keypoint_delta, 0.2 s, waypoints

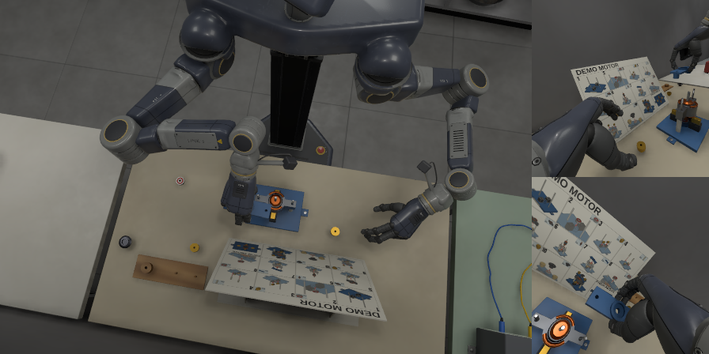R -55 934 186, 0 100 0, -23 0 -97, 32, tips 15 22 124, 23 69 125, 6 69 125, -10 42 56, -22 42 51. L 285 998 157, -62 78 6, 48 32 82, 72, tips 15 -3 125, 23 -90 125, 6 -90 126, -10 -41 66, -21 -39 60. Base. Camera 2010, -1 96 27, 100 1 0

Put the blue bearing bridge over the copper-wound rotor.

R574519534497499489506500517t503529491i498485496m500486495r500499501l500500500 L500500501501500499501499499t500501500i500499500m500499500r500500500l500500500 B501500500
